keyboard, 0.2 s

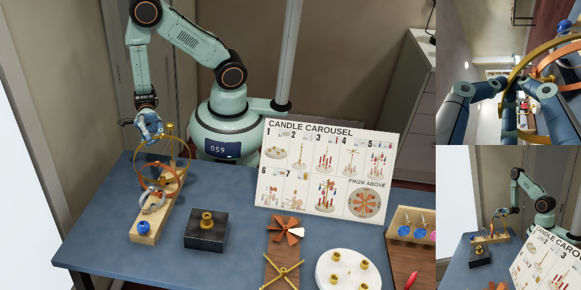R -209 707 958, 23 3 -97, 48 87 14, 0, tips 0 -9 145, 6 3 146, -3 4 146. Base. Camera 1769, 1 60 80, 100 -1 0

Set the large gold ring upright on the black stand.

> r4 z44
